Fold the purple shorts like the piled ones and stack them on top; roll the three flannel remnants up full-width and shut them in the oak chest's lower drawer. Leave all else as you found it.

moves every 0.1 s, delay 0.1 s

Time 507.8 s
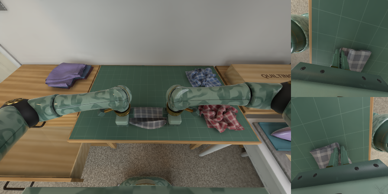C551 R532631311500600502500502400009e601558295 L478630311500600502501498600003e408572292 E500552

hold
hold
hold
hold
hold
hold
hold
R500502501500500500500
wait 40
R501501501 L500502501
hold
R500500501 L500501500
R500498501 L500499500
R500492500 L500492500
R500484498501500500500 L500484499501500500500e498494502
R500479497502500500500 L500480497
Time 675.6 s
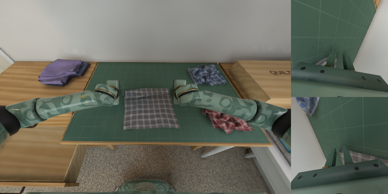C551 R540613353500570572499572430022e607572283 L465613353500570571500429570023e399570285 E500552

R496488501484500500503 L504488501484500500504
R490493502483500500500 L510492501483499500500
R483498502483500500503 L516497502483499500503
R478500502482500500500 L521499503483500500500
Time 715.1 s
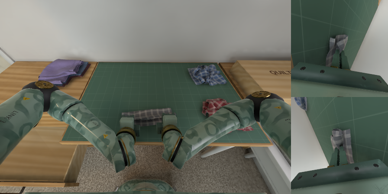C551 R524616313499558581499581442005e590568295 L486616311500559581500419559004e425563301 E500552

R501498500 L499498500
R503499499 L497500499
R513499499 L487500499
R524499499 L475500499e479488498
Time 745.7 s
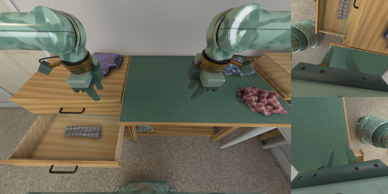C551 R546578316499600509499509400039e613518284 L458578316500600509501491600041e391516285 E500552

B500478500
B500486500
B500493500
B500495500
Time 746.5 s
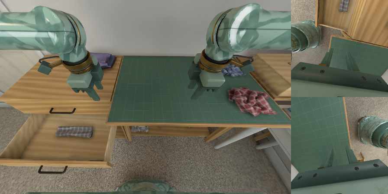C551 R546578316500600509499509400039e615518284 L459578316500600509501491600041e392516285 E500552

B508453500
B509447500
B510441500
B511435500
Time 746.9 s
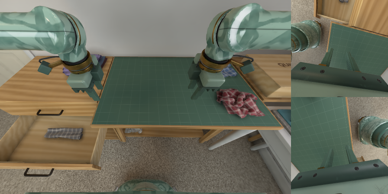C551 R546578316500600509499509400039e614518284 L459578316500600509501491600041e392516285 E500552

B511432500
B511430500
B511430500
B512430500
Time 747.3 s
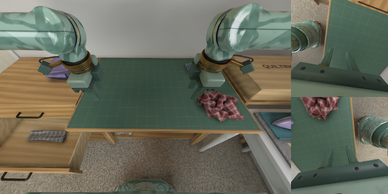C551 R546578316499600509499509400039e614517284 L458578316500600509501491600041e391516285 E500552

B511432501
B511436501
B510440500
B509446500
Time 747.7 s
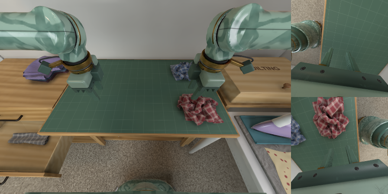C551 R546578316499600509499509400039e613518284 L458578316500600509501491600041e391516285 E500552

B507453500
B506461500
B505470500
B504479500
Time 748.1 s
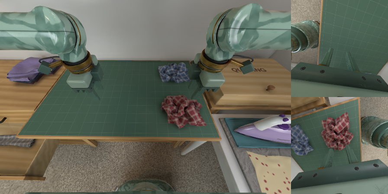C551 R546578316499600509499509400039e613518284 L458578316500600509501491600041e391516285 E500552

B502488500
hold
hold
hold
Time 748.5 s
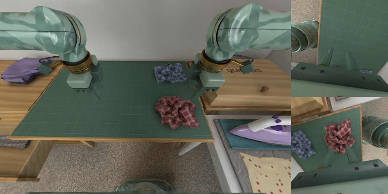C551 R546578316499600509499509400039e613518284 L458578316500600509501491600041e391516285 E500552

hold
hold
hold
hold
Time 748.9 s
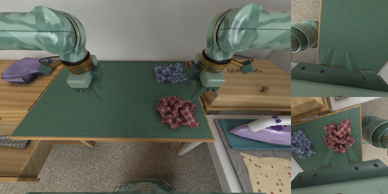C551 R546578316499600509499509400039e614518284 L458578316500600509501491600041e391516285 E500552

R505506499499500500500 L517506498499500500500
R511513498 L535513497
R515518499498500500500 L545517497498500500500
R515517498498500500500 L544517496498500500500
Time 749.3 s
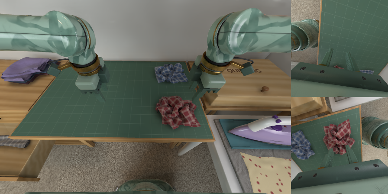C551 R548580315500600508499508400039e616519283 L465580316500600508501492600041e397516290 E500552

R513516498498500500500 L542517496498500500500
R513516498498500500500 L543516495498500499500
R514517499498500500500 L544516496498500499500
R514517498498500500500 L543516496
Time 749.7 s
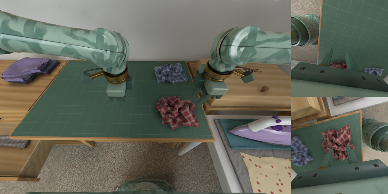C551 R554588315499600505499505400039e619525281 L483588314499600505501495600041e414518300 E500552

R513516498498500499500 L543517496498500500500
R513515498498500499500 L543516496
R513516498498500500500 L543516496498500499500
R513515498 L540515497
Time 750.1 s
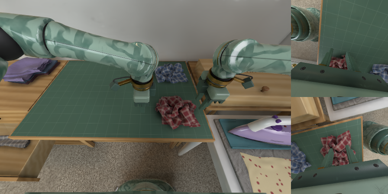C551 R559595314500600502500502400039e622529278 L502595313499600502501498600041e432522305 E500552

R508510499499500500500 L526509498499500499500
hold
L500500500
hold
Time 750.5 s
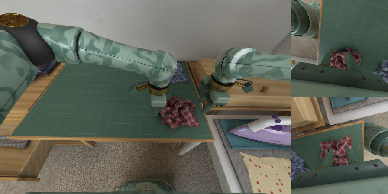C551 R563599314500600500500500400039e624532276 L513599312500600500501500600041e443526306 E500552

R500499500500499500500
R500501503500492500500 L500499500
R500502507500485500500
R500502509500481500500
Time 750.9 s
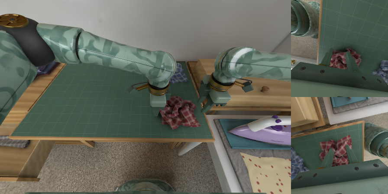C551 R563599315500600500504500400039e624532277 L513599312500600500501500600041e442526306 E500552

R500502510501481500500
R500503510501480500500
R500503510500480500500
R499502510500480500500
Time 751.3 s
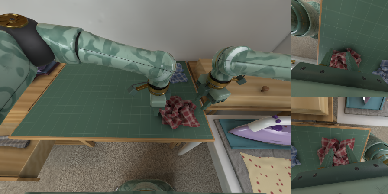C551 R563601319500600500531500405039e623534278 L513599312500600500501500600041e442526306 E500552

R499502509501481500500
R500503509501481499500
R500503509500481499500
R500502510500481500500
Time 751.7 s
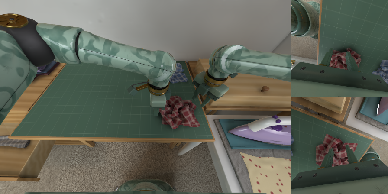C551 R562602323500600500557500418039e621536280 L513599312500600500501500600041e442526306 E500552

R500502510501481500500
R500503510501480500500
R500503509500480500500
R500502509500481500500
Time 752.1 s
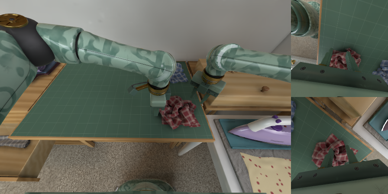C551 R562603327500600500578500437039e619539282 L513599312500600500501500600041e442526306 E500552

R500502510501481500500
R499503510501481500500
R500503510500481500500
R500503509500480500500
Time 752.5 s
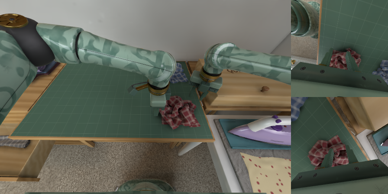C551 R562605331500600500592500461039e617541284 L513599312500600500501500600041e442526306 E500552

R500502509501480500500e496502504
R500502509501481500500
R500502509500482500500
R500501506500489500500
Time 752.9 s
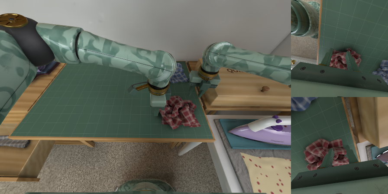C551 R562606335500600500599500489039e615542286 L513599312500600500501500600041e442526306 E500552

hold
hold
hold
R499500499500499500500 B500500499
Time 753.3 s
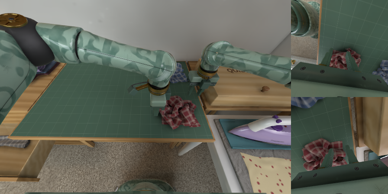C551 R563606337500600500600500499039e614543286 L513599312500600500501500600041e442526306 E500552

R497500500 B500500497
R494499502500499500500 B500500494
R491499504500498500500 B500500491
R489499505 B500500488
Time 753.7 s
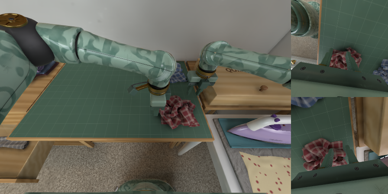C551 R561606338500600499600500501039e613543288 L513599312500600500501500600041e442526306 E500552

R486500505501497500500 B500500486
R484499506501496500500 B500500483
R482499506500496500500 B500500481
R480499507500496500500 B500500479
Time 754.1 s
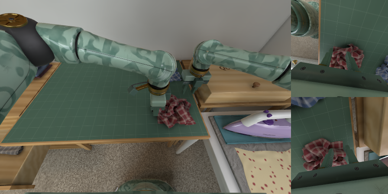C551 R555606340500600500600500505039e609544291 L513599312500600500501500600041e442526306 E500552

R478500507500496500500 B500500478
R478500507500495500500 B500500477
R477499507500495500500 B500500477
R477499507501495500500 B500500477
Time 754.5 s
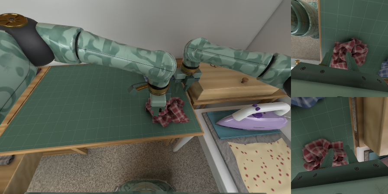C551 R546606343500600499599500512039e601544296 L513599312500600500501500600041e442526306 E500552

R477499506501496500500 B500500476
R478500505500496500500 B500500477
R479500505500496500500 B500500479
R480499504500496500500 B500500480
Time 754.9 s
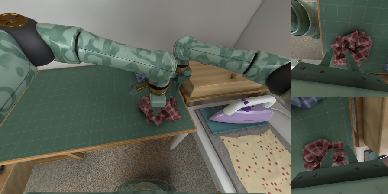C551 R536606346500600499598500518039e593545300 L513599312500600500501500600041e442526306 E500552

R482499503501496500500 B500500482
R485499503501497500500 B500500484
R487499502500497500500 B500500487
R490499501 B500500490
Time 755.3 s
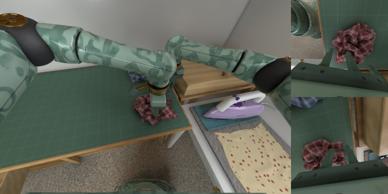C551 R529606348500600500597500523039e586545303 L513599312500600500501500600041e442526306 E500552

R493499501 B500500493
R496499500501499500500 B500500495
hold
hold
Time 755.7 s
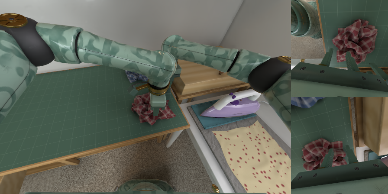C551 R527606348500600500597500525039e584546303 L513599312500600500501500600041e442526306 E500552

R500500500
hold
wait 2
R500504499
R500509499
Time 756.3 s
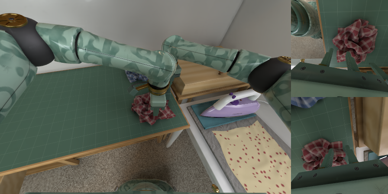C551 R527606348500600500597500525039e584546303 L513599312500600500501500600041e442526306 E500552

R499512499
R499512499
R499512499
R500511499
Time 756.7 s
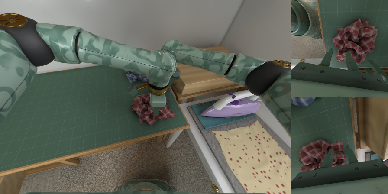C551 R526611348500600500597500525039e583548303 L513599312500600500501500600041e442526306 E500552

R500513499
R500515499
R500516500
R500515499
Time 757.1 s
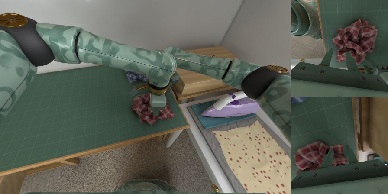C551 R526617348500600500597500525039e583552302 L513599312500600500501500600041e442526306 E500552

R500509499
hold
hold
R500501500
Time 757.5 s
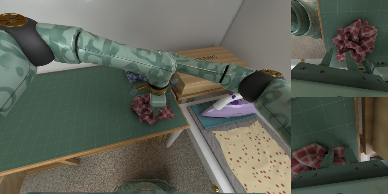C551 R526621348500600500597500525039e582554302 L513599312500600500501500600041e442526306 E500552

hold
hold
R500501499500500500493
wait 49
R500501500500500500490
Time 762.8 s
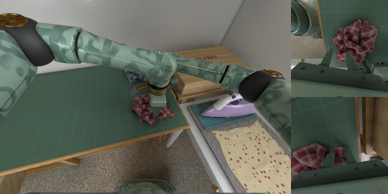C551 R526621348500600500597500525032e582555302 L513599312500600500501500600041e443526306 E500552

R500501500500500500490
hold
hold
R501501500500500499492
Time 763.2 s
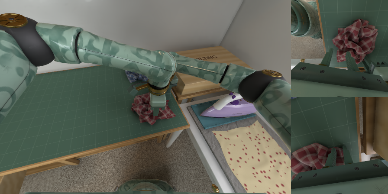C551 R526621348499600500597501525022e582555302 L513599312500600500501500600041e443526306 E500552

hold
hold
hold
R501501500500501500494
hold
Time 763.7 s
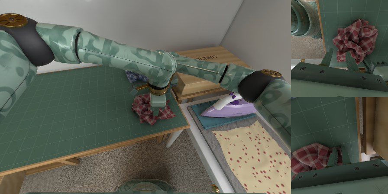C551 R526621348500600500597500525014e582555302 L513599312500600500501500600041e443526306 E500552

R501501500500500500503
hold
R501501500500500499495
hold
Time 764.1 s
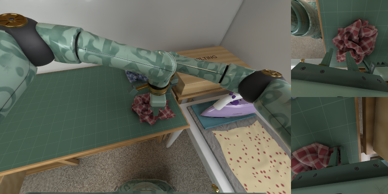C551 R526621348499600500597501525008e582555302 L513599312500600500501500600041e442526306 E500552

hold
hold
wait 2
R500499501 L508500502500494500500
R499496502 L515501504500487500497
